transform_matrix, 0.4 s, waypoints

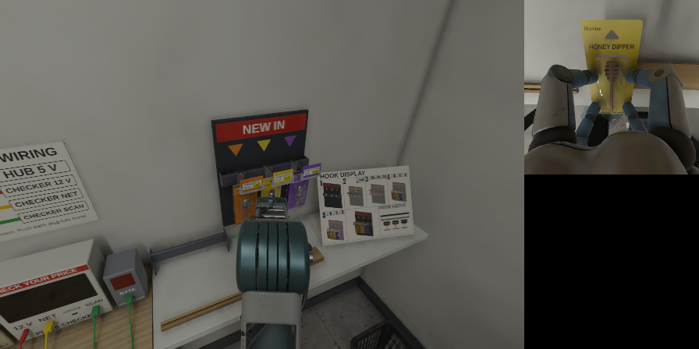R 537 166 78, 11 5 -99, -33 -94 -9, 67, tips 0 -43 156, 43 0 157, 0 43 157, -43 0 157. Base. Camera 30 164 727, 87 1 -50, 1 -100 0
matrix: 0.938 -0.329 0.113 0.537 -0.336 -0.940 0.052 0.166 0.089 -0.086 -0.992 0.078; gripper: 0.067; thumb: 0.000 -0.043 0.156; index: 0.043 0.000 0.157; middle: 0.000 0.043 0.157; ring: -0.043 0.000 0.157
base: 0.000 0.000 0.000

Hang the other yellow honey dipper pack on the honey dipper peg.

matrix: 0.846 -0.244 0.475 0.543 -0.382 -0.898 0.219 0.131 0.373 -0.367 -0.852 0.138; gripper: 0.052; thumb: 0.000 -0.024 0.151; index: 0.013 0.000 0.145; middle: 0.000 0.014 0.145; ring: -0.013 0.000 0.145
